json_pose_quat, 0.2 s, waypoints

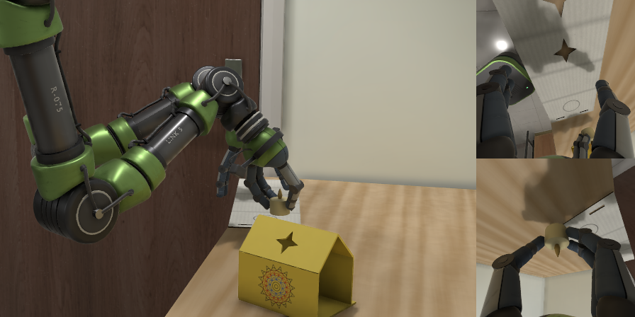R 543 -38 66, 35 20 -92, -53 85 -1, 30, tips 0 -23 145, 12 23 146, -12 24 146. L 563 178 37, 10 -19 -98, 79 -58 20, 126, tips 0 74 146, 12 -74 147, -12 -73 147. Base. Camera 50 -1377 465, 29 93 -22, 96 -29 2
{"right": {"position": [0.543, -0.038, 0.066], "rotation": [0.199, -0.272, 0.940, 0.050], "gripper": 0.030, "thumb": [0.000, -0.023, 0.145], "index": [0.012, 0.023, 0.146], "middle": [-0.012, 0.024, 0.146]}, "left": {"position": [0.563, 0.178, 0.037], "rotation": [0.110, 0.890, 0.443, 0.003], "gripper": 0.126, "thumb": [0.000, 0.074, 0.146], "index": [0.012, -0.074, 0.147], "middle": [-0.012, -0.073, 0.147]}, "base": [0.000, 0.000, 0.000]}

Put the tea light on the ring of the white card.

{"right": {"position": [0.546, 0.028, 0.060], "rotation": [0.197, -0.331, 0.920, 0.068], "gripper": 0.015, "thumb": [0.000, -0.012, 0.141], "index": [0.012, 0.014, 0.143], "middle": [-0.012, 0.014, 0.143]}, "left": {"position": [0.532, 0.197, 0.021], "rotation": [0.271, 0.901, 0.339, 0.026], "middle": [-0.012, -0.074, 0.147]}}
